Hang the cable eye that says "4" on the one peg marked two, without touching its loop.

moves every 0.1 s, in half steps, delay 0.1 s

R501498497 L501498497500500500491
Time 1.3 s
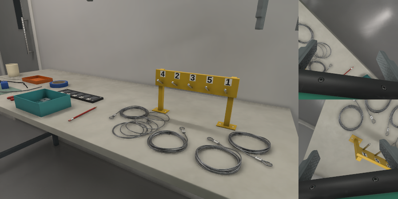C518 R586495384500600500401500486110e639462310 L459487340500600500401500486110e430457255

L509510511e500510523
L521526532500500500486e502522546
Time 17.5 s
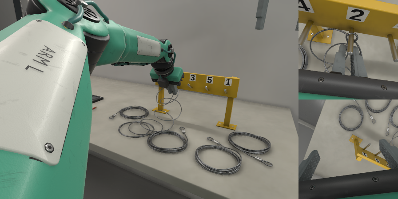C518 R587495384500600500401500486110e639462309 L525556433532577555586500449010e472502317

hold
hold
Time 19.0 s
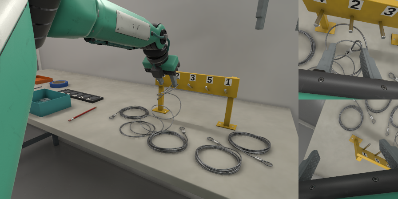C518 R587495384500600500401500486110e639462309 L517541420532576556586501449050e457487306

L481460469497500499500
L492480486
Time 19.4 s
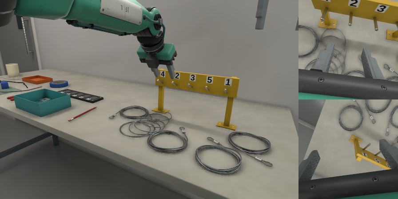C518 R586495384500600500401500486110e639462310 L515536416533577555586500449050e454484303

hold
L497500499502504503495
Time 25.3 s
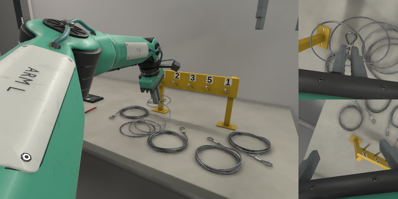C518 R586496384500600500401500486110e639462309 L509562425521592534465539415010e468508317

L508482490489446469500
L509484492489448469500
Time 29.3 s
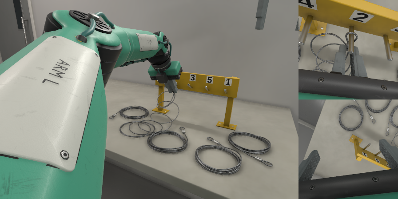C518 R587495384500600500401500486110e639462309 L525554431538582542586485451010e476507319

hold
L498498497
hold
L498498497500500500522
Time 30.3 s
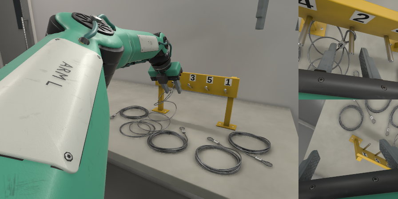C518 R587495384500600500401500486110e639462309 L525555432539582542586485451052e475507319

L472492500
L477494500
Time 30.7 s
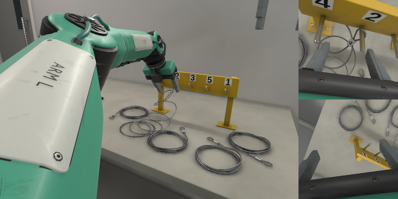C518 R587495384500600500401500486110e639462309 L519553432539582542586485451066e474508319

hold
L492484486
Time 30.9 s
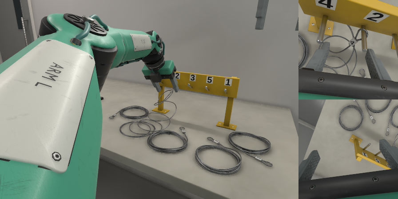C518 R587495384500600500401500486110e639462309 L519553432539582542586485451066e474508319

L484466473
L474446457
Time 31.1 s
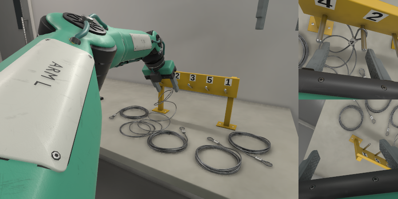C518 R587496384500600500401500486110e639462309 L518551431538582542586485451066e470504317

L471436448
L466430443
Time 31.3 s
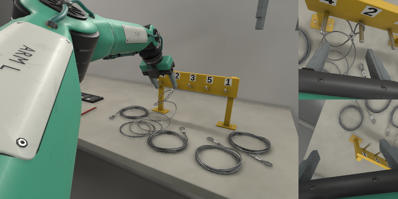C518 R587495384500600500401500486110e639462309 L516545426538582542586485451066e462498313

L468432447
L474446457
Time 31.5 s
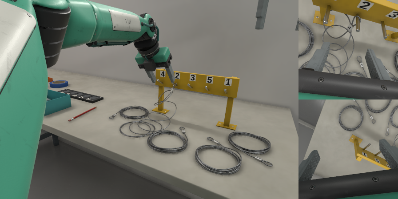C518 R587495384500600500401500486110e639462309 L512538420538582543586485451066e456492308

L483460468
L491480482e495488491
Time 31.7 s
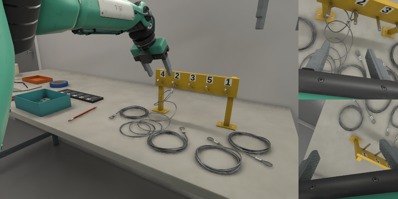C518 R586495384500600500401500486110e639462309 L510533416539582543586485451066e453489306

hold
L501498497
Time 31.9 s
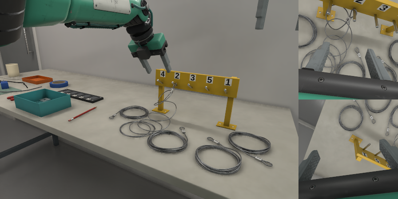C518 R586495384500600500401500486110e639462309 L509531415539582542586485451066e453488305

L501498497
hold
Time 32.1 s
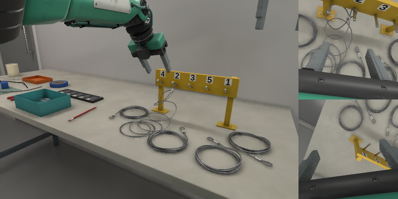C518 R586495384500600500401500486110e639462310 L509531415539582542586485451066e453488305

hold
hold
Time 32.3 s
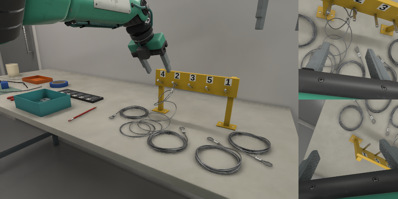C518 R586495384500600500401500486110e639462309 L509531415539582542586485451066e453488305

hold
hold
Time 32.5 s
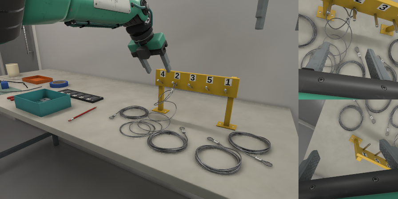C518 R586495384500600500401500486110e639462309 L509531415539582542586485451066e453488305

hold
hold
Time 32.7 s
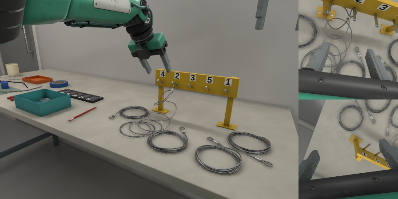C518 R586495384500600500401500486110e639462309 L509531415539582542586485451066e453488305

hold
hold
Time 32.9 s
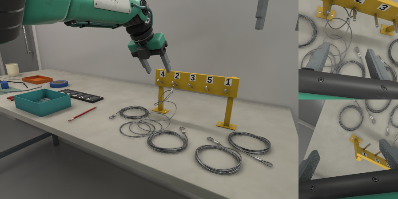C518 R586495384500600500401500486110e639462309 L509531415539582542586485451066e453488305

done
